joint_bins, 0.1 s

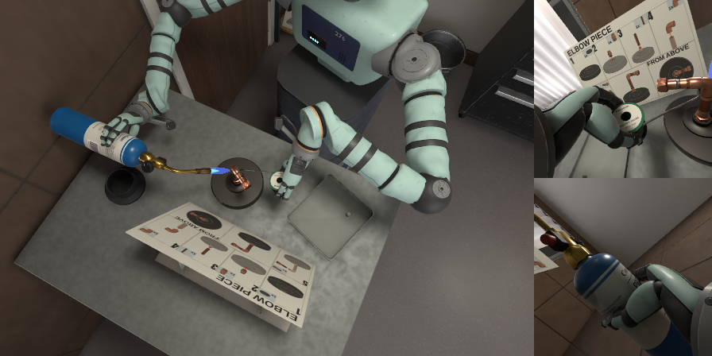R joints 59 54 -59 81 78 51 -34, 698 -198 224, 92 38 -11, 10 4 99, 64, tips 13 3 104, 18 82 106, 4 78 106. L joints 74 61 -54 133 95 -127 163, 471 154 160, 16 -24 -96, -83 -55 0, 48, tips 13 -8 104, 18 -69 105, 3 -69 106. Torso joints 232. Base. Camera 689 314 979, -23 -22 -95, -68 74 -1

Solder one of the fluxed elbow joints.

128 128 128 128 128 128 128 156 128 128 128 128 128 128 128 128 128 128 128 128 128 128 128 128 106 128 128 128 128 128 128 128 128 128 128 128 128 128
